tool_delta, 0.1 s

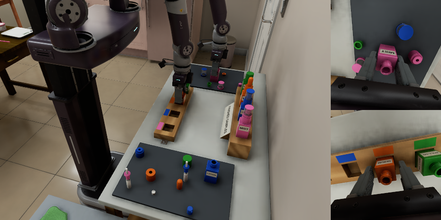R 68 594 841, 0 100 -1, 30 1 95, 56. L 253 591 1057, 0 100 0, 35 0 94, 42. Base. Camera 646, 0 62 78, 100 -1 0

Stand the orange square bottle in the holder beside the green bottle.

R499500502500500500507 L499500500500500500488 B500500500
